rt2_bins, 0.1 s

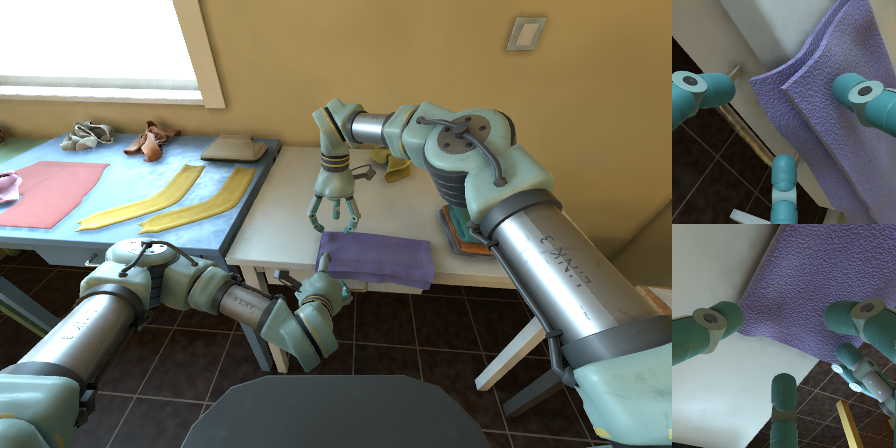R 606 3 868, -9 1 -100, -99 10 9, 55, tips 0 -36 146, 31 18 147, -31 18 146. L 506 22 789, 86 -9 -50, 50 -5 86, 66, tips 0 41 147, 35 -21 146, -35 -20 146. Base. Head 0 41. Camera 111 1 1304, 75 0 -66, 0 -100 0

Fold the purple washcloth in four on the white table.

0 128 128 128 128 128 128 156 128 128 128 128 128 128 128 128 128 129 128 128 128 128 128 136 128 128 128 128 128 128 128 128 128 128 128 128 128 128
